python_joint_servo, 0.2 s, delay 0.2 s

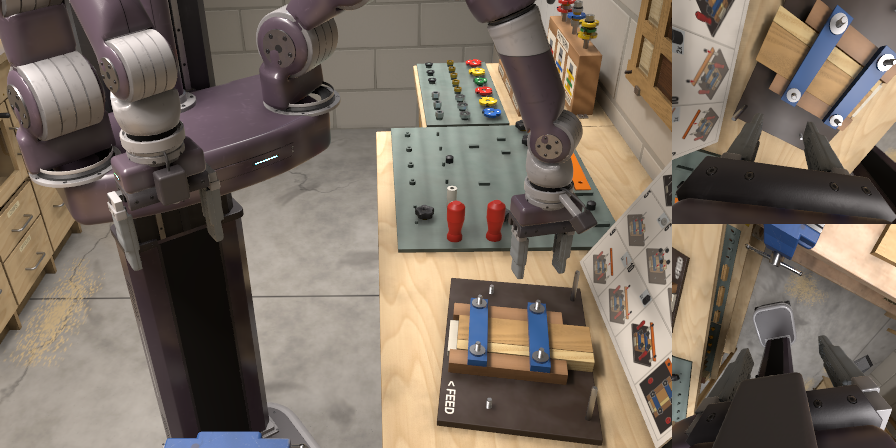R joints -11 -7 28 120 0 39 11, 321 -138 1162, 0 0 -100, 0 -100 0, 94. L joints 29 45 24 86 1 25 127, 433 392 966, 1 0 -100, -40 -92 0, 57. Torso joints 859. Base. Camera 1030 -325 1630, -73 43 -54, 53 85 -4
right.servo_j([-0.188, -0.130, 0.496, 2.101, 0.000, 0.676, 0.188])
right.gripper.move(0.094)
left.servo_j([0.500, 0.784, 0.413, 1.499, 0.010, 0.434, 2.223])
left.gripper.move(0.057)
torso.move(0.859)
base.move(0.000, 0.000, 0.000)

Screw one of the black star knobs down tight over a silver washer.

right.servo_j([-0.189, -0.129, 0.496, 2.100, -0.001, 0.676, 0.190])
left.servo_j([0.742, 0.704, 0.447, 1.588, -0.010, 0.396, 2.065])
